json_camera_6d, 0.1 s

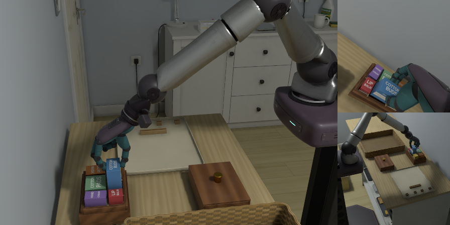R -152 139 1041, 0 89 45, -99 6 -11, 32, tips 15 22 124, 23 69 125, 6 70 125, -10 42 56, -22 41 51. Base. Camera 725, 0 -90 -45
{"arm": {"position": [-0.152, 0.139, 1.041], "rotation": [0.129, 0.443, -0.887, -0.992, 0.060, -0.114], "gripper": 0.032, "thumb": [0.015, 0.022, 0.124], "index": [0.023, 0.069, 0.125], "middle": [0.006, 0.070, 0.125], "ring": [-0.010, 0.042, 0.056], "little": [-0.022, 0.041, 0.051]}, "base": [0.000, 0.000, 0.000]}

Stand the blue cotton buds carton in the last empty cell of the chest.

{"arm": {"position": [-0.151, 0.139, 1.042], "rotation": [0.133, 0.447, -0.884, -0.991, 0.059, -0.119], "gripper": 0.017, "thumb": [0.016, 0.035, 0.122], "index": [0.023, 0.062, 0.124], "middle": [0.006, 0.064, 0.123], "ring": [-0.010, 0.042, 0.056], "little": [-0.021, 0.041, 0.051]}, "base": [0.000, 0.000, 0.000]}
